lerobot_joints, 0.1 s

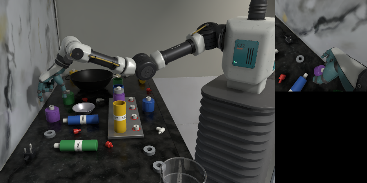R joints 61 33 53 11 -80 12, 608 -575 134, -3 3 -100, 83 -56 -4, 51, tips 15 1 124, 14 91 126, 6 44 74, -10 40 66, -22 39 60. Torso joints 323. Base. Camera 1044 241 503, -71 -59 -37, -64 77 0
{"j1.pos": 61.2, "j2.pos": 32.9, "j3.pos": 52.9, "j4.pos": 11.0, "j5.pos": -79.9, "j6.pos": 12.3, "grip.pos": 53, "thumb_x.pos": 14.5, "thumb_y.pos": 1.4, "thumb_z.pos": 124.5, "index_x.pos": 14.4, "index_y.pos": 91.3, "index_z.pos": 125.8, "middle_x.pos": 6.5, "middle_y.pos": 44.0, "middle_z.pos": 74.0, "ring_x.pos": -9.7, "ring_y.pos": 40.1, "ring_z.pos": 65.6, "little_x.pos": -21.5, "little_y.pos": 39.0, "little_z.pos": 59.7, "t1.pos": 322.7, "forward.pos": 0.0, "left.pos": 0.0, "turn_left.pos": 0.0}

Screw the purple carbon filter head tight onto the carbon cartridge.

{"j1.pos": 59.7, "j2.pos": 36.4, "j3.pos": 49.6, "j4.pos": 9.6, "j5.pos": -75.3, "j6.pos": 17.0, "grip.pos": 53, "thumb_x.pos": 14.6, "thumb_y.pos": 1.4, "thumb_z.pos": 124.5, "index_x.pos": 14.5, "index_y.pos": 91.5, "index_z.pos": 125.8, "middle_x.pos": 6.5, "middle_y.pos": 44.0, "middle_z.pos": 74.2, "ring_x.pos": -9.9, "ring_y.pos": 40.0, "ring_z.pos": 65.3, "little_x.pos": -20.9, "little_y.pos": 38.8, "little_z.pos": 59.2, "t1.pos": 322.7, "forward.pos": 0.0, "left.pos": 0.0, "turn_left.pos": 0.0}
